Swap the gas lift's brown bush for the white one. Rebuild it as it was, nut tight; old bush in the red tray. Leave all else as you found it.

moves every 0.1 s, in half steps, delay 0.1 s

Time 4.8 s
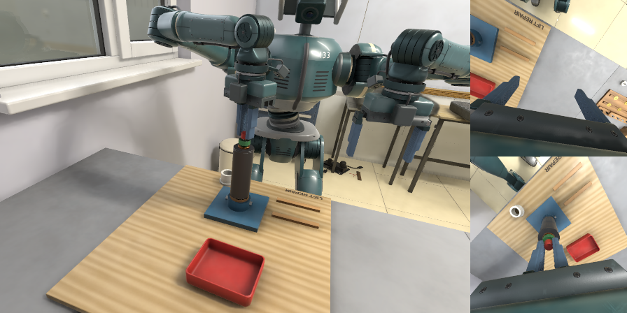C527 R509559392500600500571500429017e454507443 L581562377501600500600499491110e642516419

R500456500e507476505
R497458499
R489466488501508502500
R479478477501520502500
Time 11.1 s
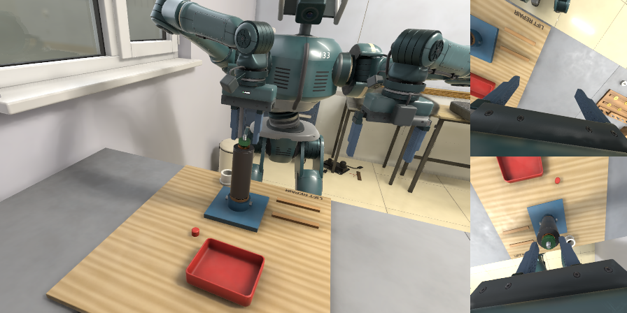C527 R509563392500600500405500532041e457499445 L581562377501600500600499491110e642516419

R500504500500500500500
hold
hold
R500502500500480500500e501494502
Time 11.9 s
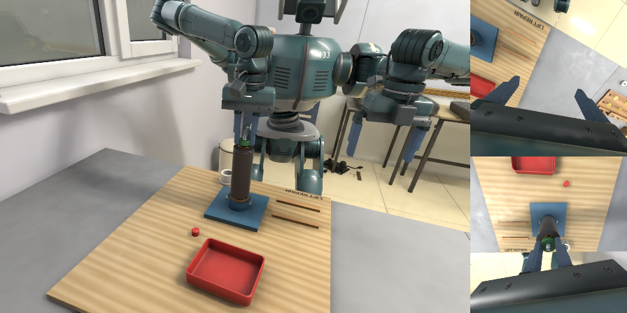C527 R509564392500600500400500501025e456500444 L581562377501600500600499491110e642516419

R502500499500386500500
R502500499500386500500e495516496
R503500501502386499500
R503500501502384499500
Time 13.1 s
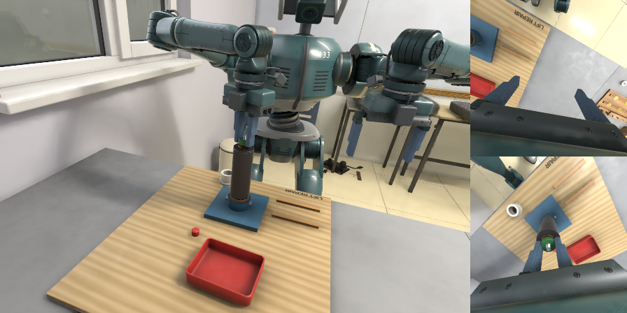C527 R509564391500600499579499439025e453510442 L581562377501600500600499491110e642516419

R503500505503384501500e499508498
R503500505503384501500
R502500504503388501500
R500500504501410502500
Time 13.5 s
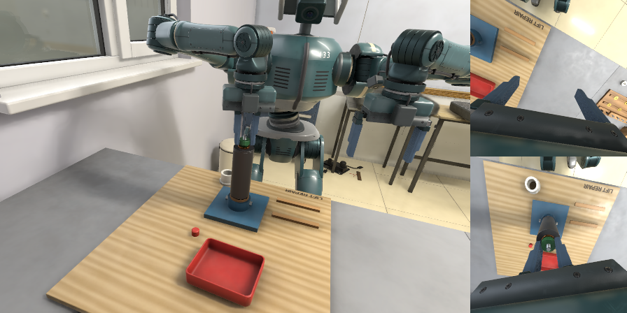C527 R509564391500600499598500518025e453513442 L581562377501600500600499491110e643516419

R500500504501442502511
R500502504501498502500
R501500502501548502500e503490501
R500500500501586502500
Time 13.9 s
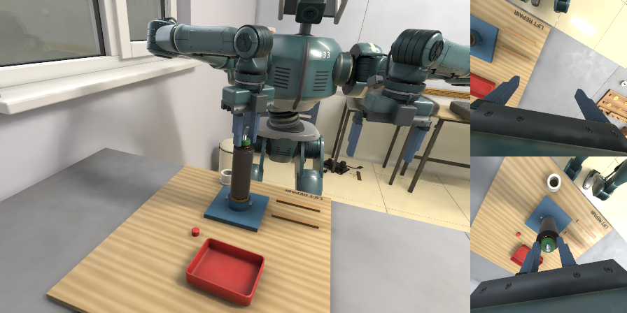C527 R509564392500600500584500555036e452515441 L581562377501600500600499491110e642516419

R500500500500606500500
R500500500500614500500e500486504
R500498500500616500500
R500498500500616500500
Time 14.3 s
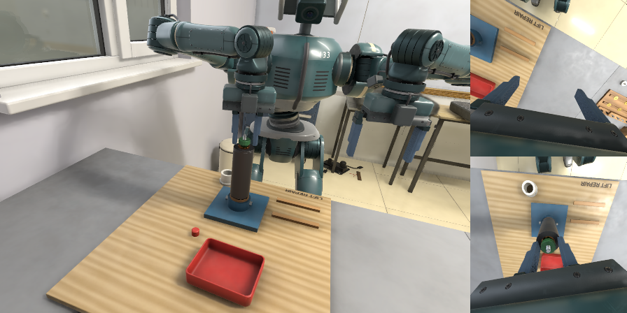C527 R509564392500600500599500487036e453512442 L581562377501600500600499491110e642516419

R499500498500614500500
R499500498498614501500e504486503
R500500500498614501500
R501500502500614500500
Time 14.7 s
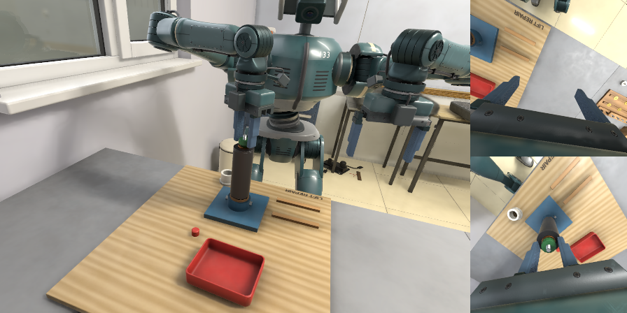C527 R509564392500600500548500412036e453509442 L581562377501600500600499491110e642516419

R500500500500614500500e505482504
R500500500500614500500
R500500500500616500500
R500500500500614500500
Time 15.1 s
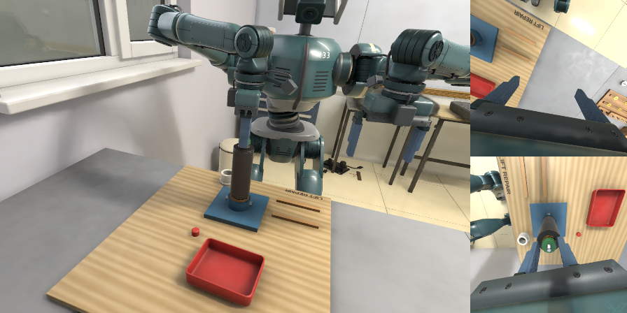C527 R509564392500600500477500403036e454506443 L581562377501600500600499491110e642516419

R500500500500614500500e505480504
R500500500500614500500
R500500500500616500500
R500500500500614500500
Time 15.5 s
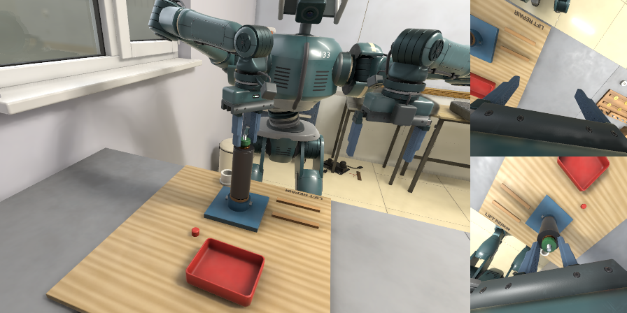C527 R509564392500600500413500451036e455503444 L581562377501600500600499491110e642516419

R500500500501614502500e510478506
R500500500501614502500
R500500500498614501500
R500500500498616501500
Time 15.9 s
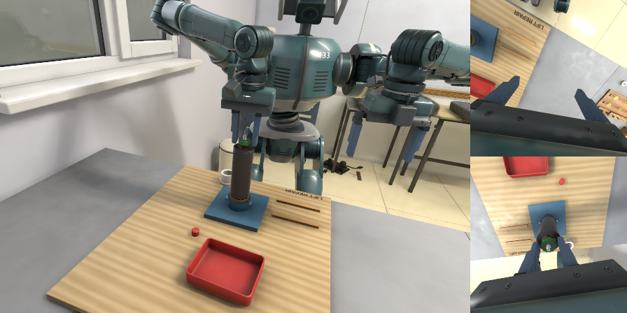C527 R509564392500600500405500532036e457499445 L581562377501600500600499492110e642516419

R500500500500614500500e512476505
R500500500500614500500
R500498500500612500500
R501500502500600500500
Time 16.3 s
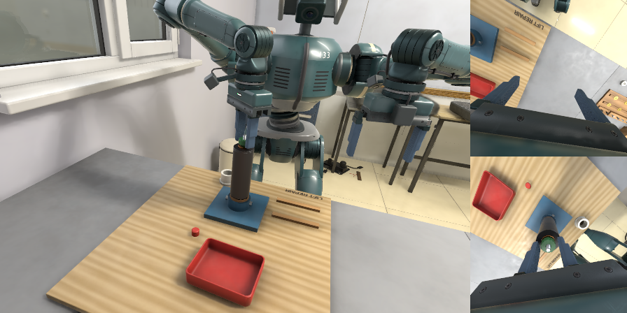C527 R509564392500600500460500592036e459495446 L581562377501600500600499491110e642516419

R500500500500574500464
R500500500500516500500
R500498500500456500500
R501500502502412499500e491514496
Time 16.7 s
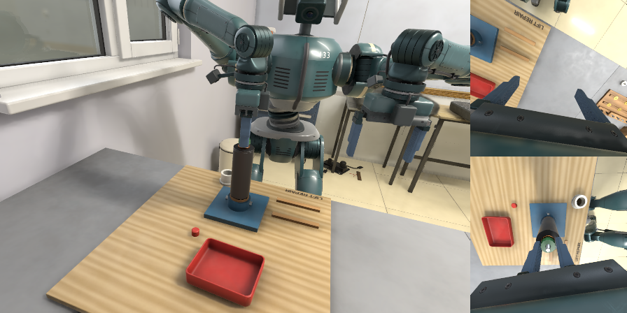C527 R509564392500600499508501600026e460492447 L581562377501600500600499491110e642516419

R501500502502394499500
R501500502500386500500
R501500502500386500500
R501500502500384500500
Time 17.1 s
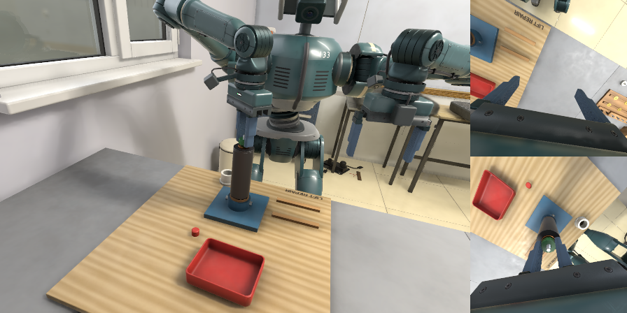C527 R509564392500600500441500581026e458496445 L581562377501600500600499491110e642516419

R501500502500386500500
R501500502500386500500e494516496
R501500502500386500500
R501500502500384500500
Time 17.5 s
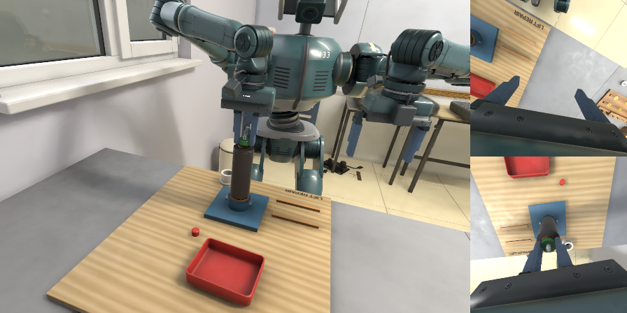C527 R509564392500600500401500511026e456501444 L581562377501600500600499491110e642516419

R501500502500384500500
R501500502500386500500e495516496
R501500502500386500500
R503500501500386500500
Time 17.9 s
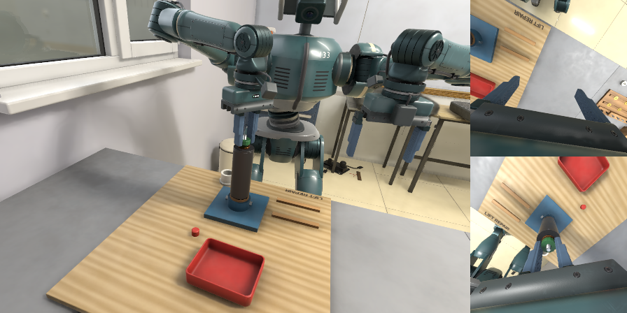C527 R509564392500600500426500433026e454504444 L581562377501600500600499492110e642516419

R503500501500384500500e498512496
R501500502500384500500
R501500502502386499500
R501500502502386499500
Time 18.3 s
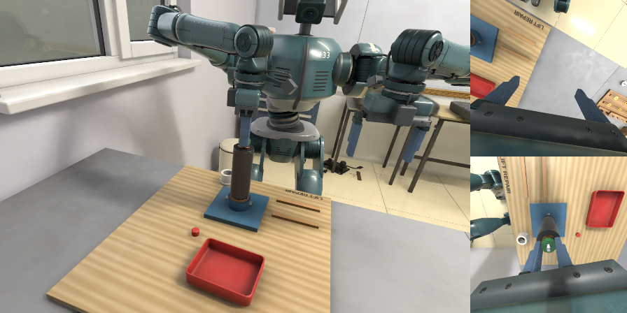C527 R509564392500600499510499400025e453508443 L581562377501600500600499491110e642516419

R501500502502384499500e498512496
R501500502500384500500
R501500502500386500500
R501500502502386499500
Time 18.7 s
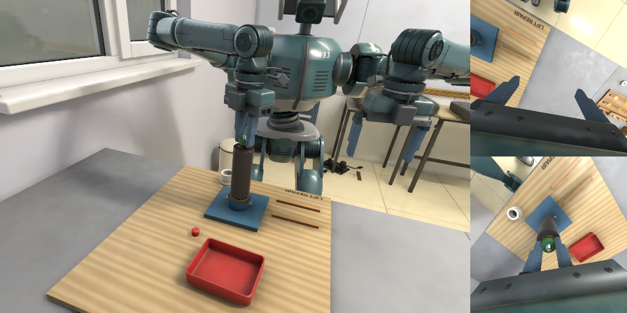C527 R509564392500600499574500433025e453510442 L581562377501600500600499491110e642516419

R501500502502386499500e501508497
R501500502500386500500
R501500502500386500500
R501500502500400500500
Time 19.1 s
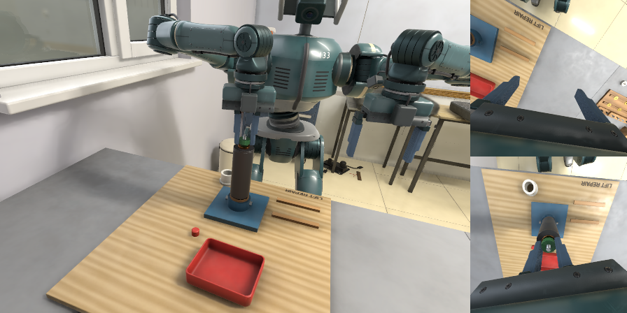C527 R509564392500600500600500509025e453513442 L581562377501600500600499492110e642516419

R501500502500420500500
R501500502500454500500
hold
hold
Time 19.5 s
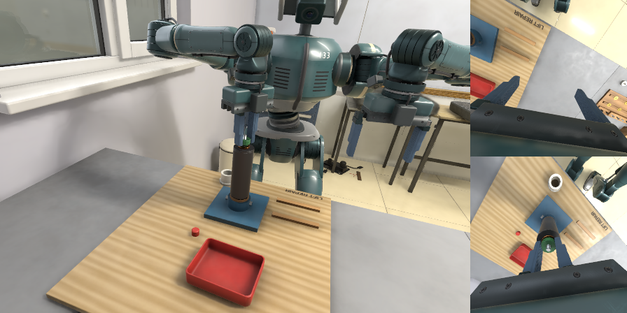C527 R509563392500600500579500562025e452515441 L581562377501600500600499491110e642516419

hold
R501500502501530502511e501490502
R501500502501564502500
R500500500500592500500
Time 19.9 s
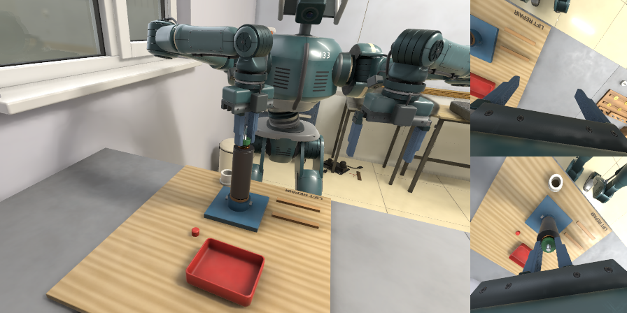C527 R509564392500600500582500557029e453515441 L581562377501600500600499491110e642516419

R500500500500608500500
R500500500500614500500e502484504
R500500500498614501500
R500498500498614501500
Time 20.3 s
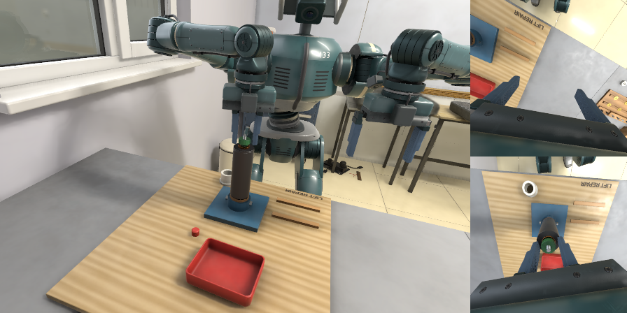C527 R509564392500600500599500487036e453512442 L581562377501600500600499491110e642516419

R500500500500614500500
R500500500500614500500e504486503
R500500500500614500500
R500500500500616500500
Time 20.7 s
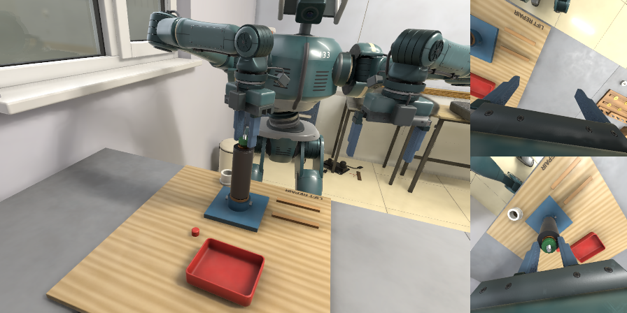C527 R509564392500600500557500418036e453510442 L581562377501600500600499491110e642516419

R499500498500616500500e504484503
R500500500500614500500
R500498500498614501500
R500500500498614501500
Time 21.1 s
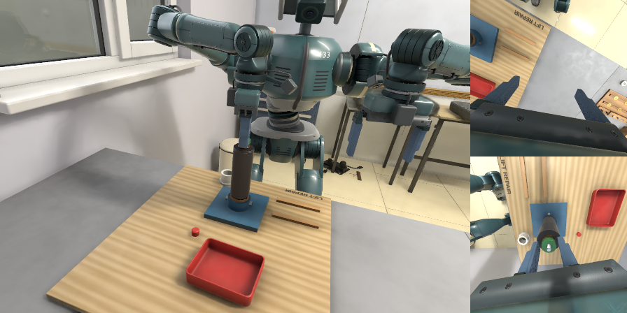C527 R509563392500600500477500403036e454507443 L581562377501600500600499491110e642516419

R500500500500614500500e507478505
R500500500500616500500
R500500500500616500500
R500500500500616500500
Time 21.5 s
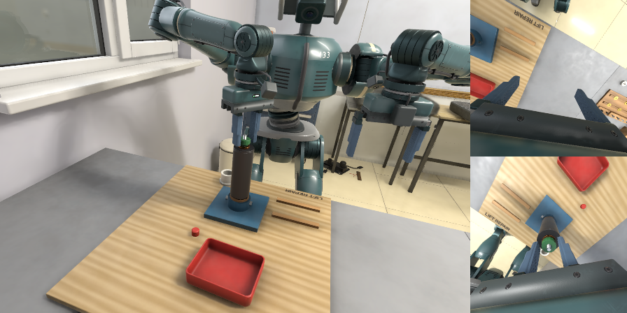C527 R509563392500600500413500451036e455503444 L581562377501600500600499491110e642516419

R500500500500614500500
R500498500500614500500e509478504
R501500502500614500500
R500500500500614500500
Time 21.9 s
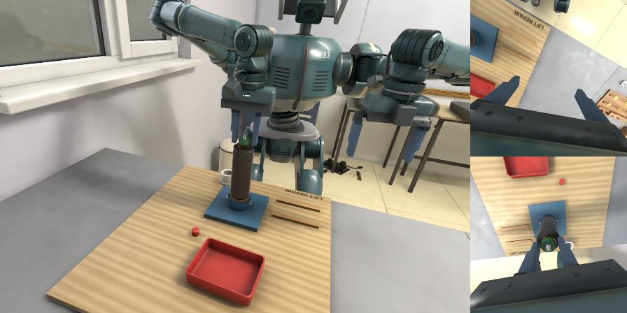C527 R509563392500600500409500542036e457498445 L581562377501600500600499491110e642516419

R500502500500614500500
R500500500501614502500e516474505
R500500500501612502500
R500498500500600500500
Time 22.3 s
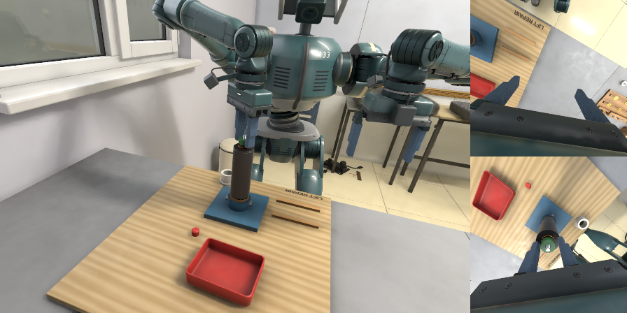C527 R509564392500600500460500592036e458495446 L581562377501600500600499491110e642516419

R500498500500576500464
R500500500500516500500
R500500500500456500500
R501500502500412500500
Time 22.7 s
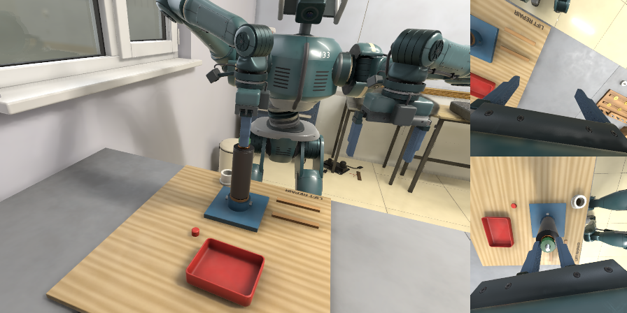C527 R509563392500600500503500600026e460493446 L581562377501600500600499491110e642516419

R501500502500394500500
R499500503500386500500e489518497
R501500502502384499500
R500500500502384499500
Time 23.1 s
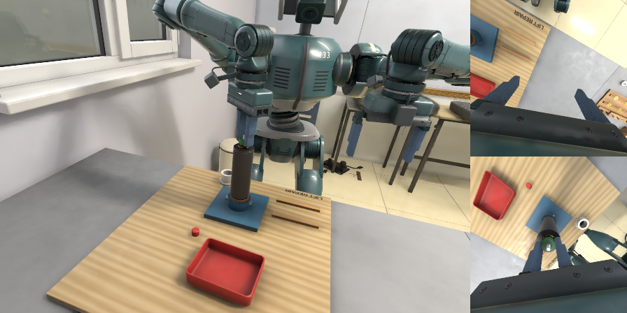C527 R509563392500600499441500581025e458496446 L581562377501600500600499491110e642516419

R500500500500386500500
R500500500500386500500
R500500500500386500500e494516496
R500500500500386500500
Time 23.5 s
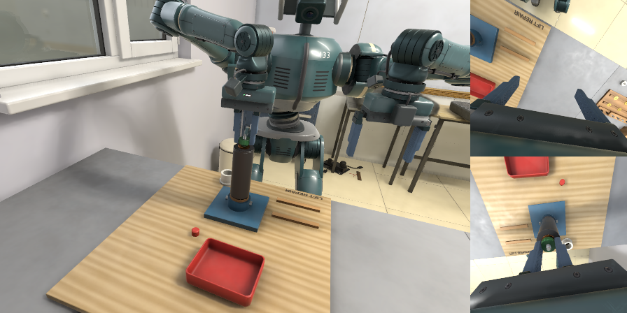C527 R509563392500600500401500510025e456501444 L581562377501600500600499491110e642516419

R500500500500386500500
R503500501500384500500
R503500501502384499500e496512497
R503500501502384499500
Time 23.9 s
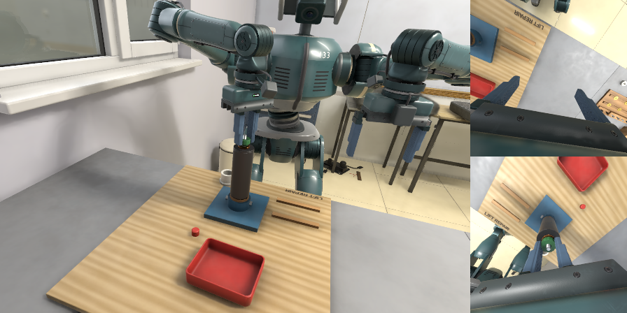C527 R509563392499600500425499433025e454505444 L581562377501600500600499491110e642516419

R503500501502386499500
R503500501502386499500
R503500501502384499500e498512496
R503500501502384499500
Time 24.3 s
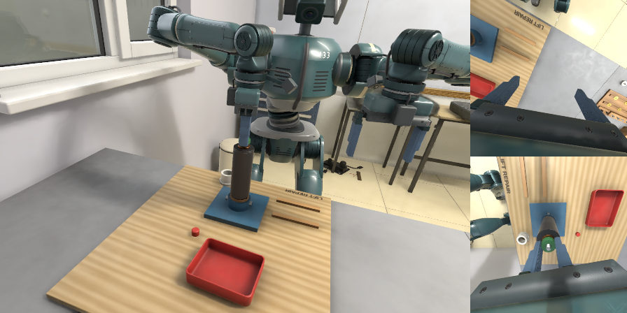C527 R509563392500600499510499400025e453508443 L581562377501600500600499491110e642516419

R504500503502386499500
R504500503502386499500
R502500504502386499500e500510496
R502500504503384501500
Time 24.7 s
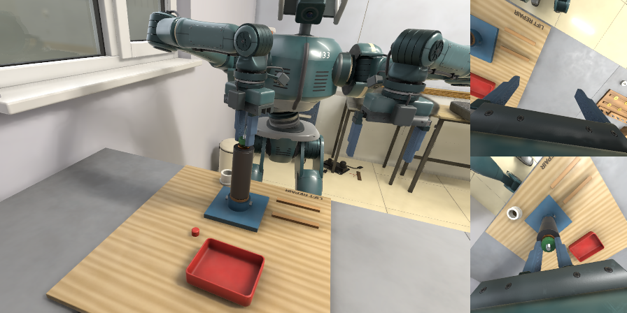C527 R509563392500600499573499432025e453511442 L581562377501600500600499491110e642516419

R502500504503384501500
R502500504503384501500
R502500504500388500500e501508497
R502500504500402500500
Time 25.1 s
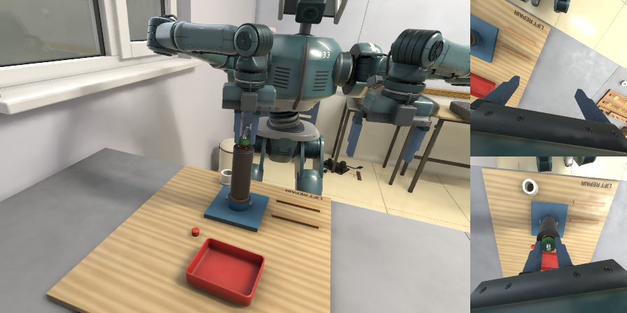C527 R509563392500600500600500510025e453513441 L581562377501600500600499491110e642516419

R502500504501420502500
R501500502501452502500
hold
hold
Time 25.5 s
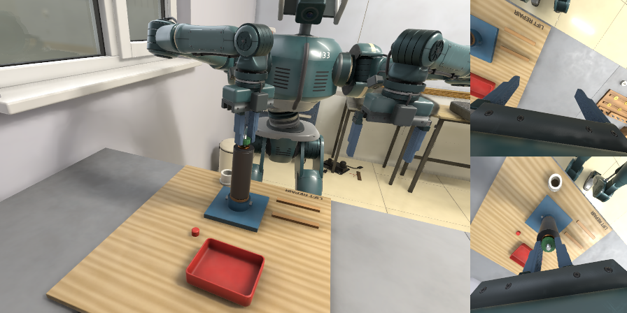C527 R509563392500600500579500561025e453515441 L581562377501600500600499492110e642516419

hold
R499500503500530500511
R499500503500564500500
R501500502500592500500e503488501
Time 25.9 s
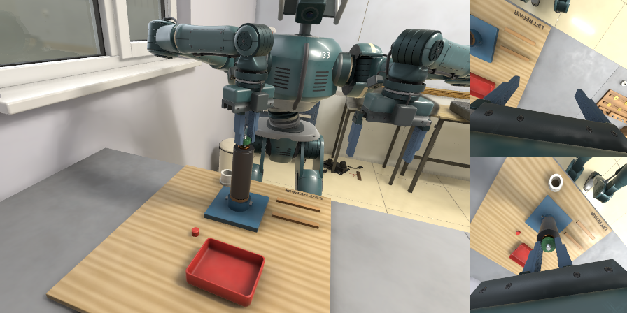C527 R509563392500600500583500556030e453515441 L581562377501600500600499491110e642516419

R500500500501606502500
R500500500500612500500
R500500500500616500500e502486504
R500500500500616500500
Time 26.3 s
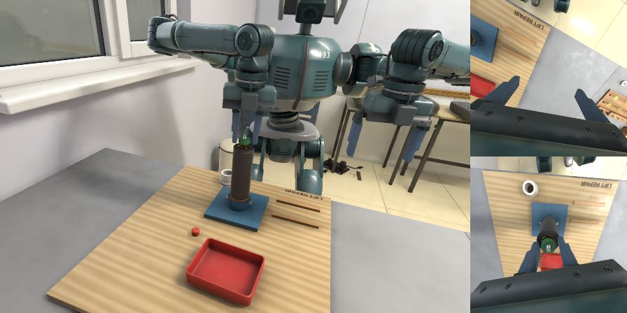C527 R510563392500600500599500487036e453513442 L581562377501600500600499491110e642516419

R500500500500614500500
R500500500500614500500e502486504
R500500500500616500500
R500500500500616500500
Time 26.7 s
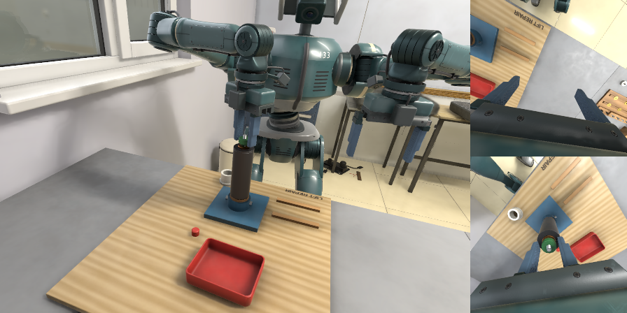C527 R509563392500600500557500418036e453510442 L581562377501600500600499491110e642516419

R500500500500614500500
R500500500500614500500e505482504
R500500500498614501500
R500500500498616501500
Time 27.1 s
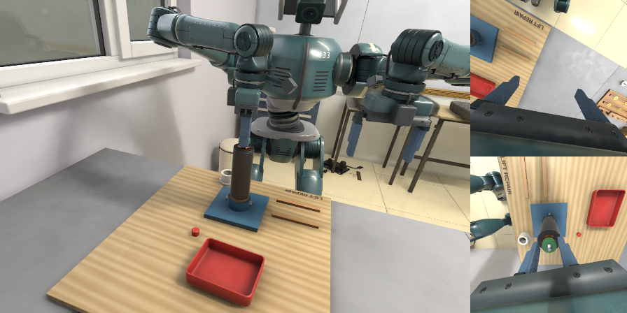C527 R509563392500600500478500403036e454507443 L581562377501600500600499491110e642516419

R500500500500614500500
R500500500500614500500e506480504
R500500500500614500500
R500500500500614500500
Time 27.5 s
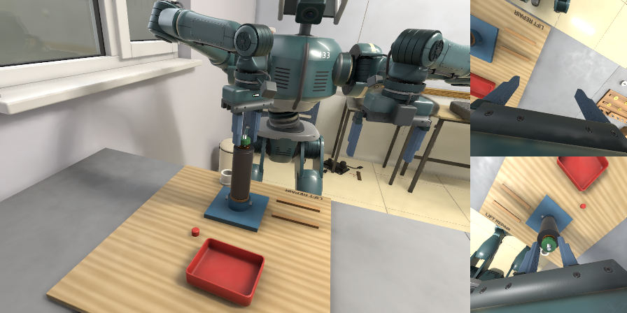C527 R509563392500600500412500452036e455504444 L581562377501600500600499491110e642516419

R500500500500614500500
R500500500500614500500e510476506
R500500500500614500500
R500498500500616500500
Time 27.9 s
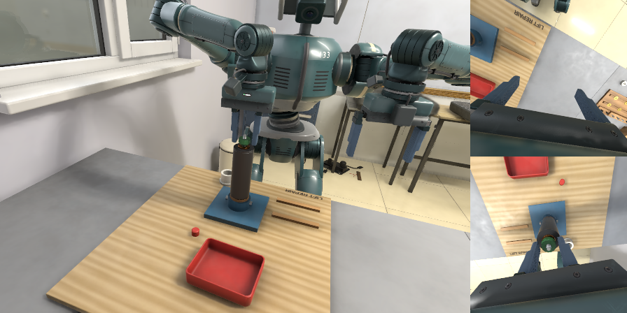C527 R509563392500600500405500532036e456500445 L581562377501600500600499491110e642516419

R500500500500616500500
R500500500501614502500
R500500500501610502500e516474505
R500498500500598500500
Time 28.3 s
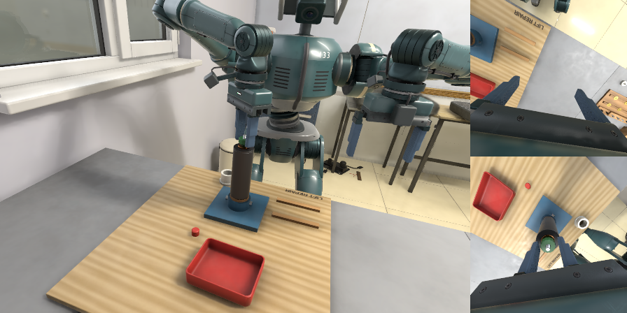C527 R509563392500600500461500592036e458496446 L581562377501600500600499491110e642516419

R500500500500576500464
R500500500500516500500
R500500500500456500500
R499500503500414500500
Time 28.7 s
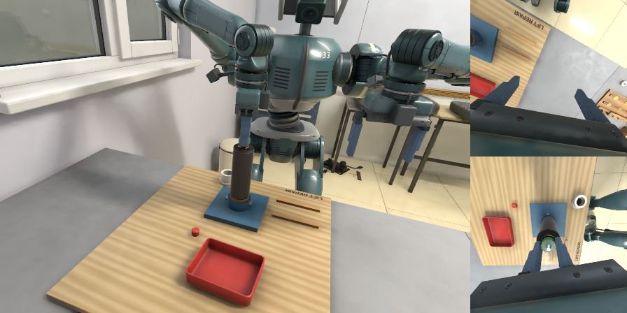C527 R510563392500600500508500600026e460492446 L581562377501600500600499491110e642516419

R499500503500394500500
R499500503500386500500
R500500500502384499500e491518496
R500500500502384499500
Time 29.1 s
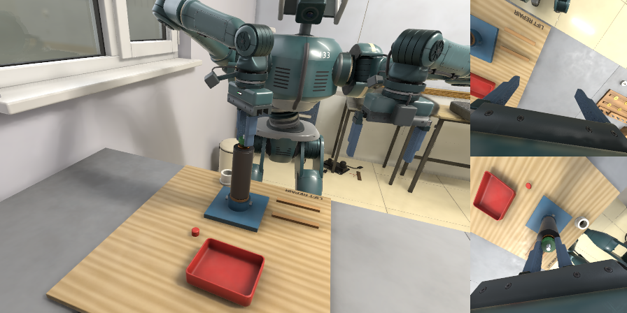C527 R509563392500600500433500574025e457498445 L581562377501600500600499491110e642516419

R500500500500384500500
R500500500500384500500
R500500500500386500500
R500500500500386500500e494514496
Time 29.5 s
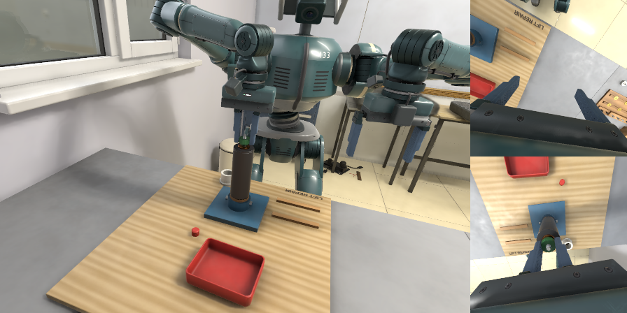C527 R509563392499600500401499510025e456501444 L581562377501600500600499491110e642516419

R500500500502384499500
R503500501502384499500
R503500501502386499500
R503500501501386497500e496514497
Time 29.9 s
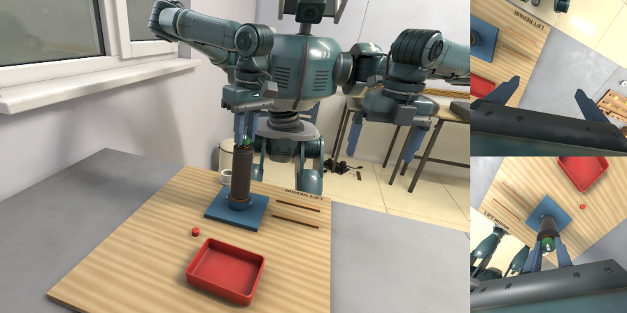C527 R509563392499600500426499433025e455505443 L581562377501600500600499491110e642516419

R503500501501386497500
R503500501502384499500
R503500501502384499500
R503500501502386499500e498512496
